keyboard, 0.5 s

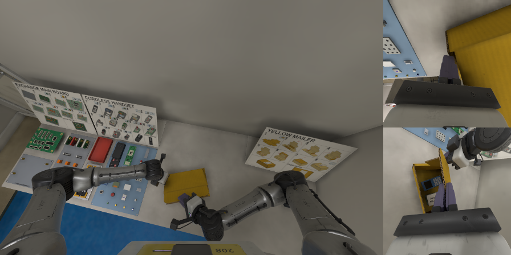R -37 686 -62, -61 68 41, -14 -60 79, 2. L -165 830 19, 4 98 -21, 93 -11 -35, 0. Base. Head 0 69. Camera 920, 0 93 36, 100 0 0

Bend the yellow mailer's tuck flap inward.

R> d1 f10 s10 i14 j2 x2
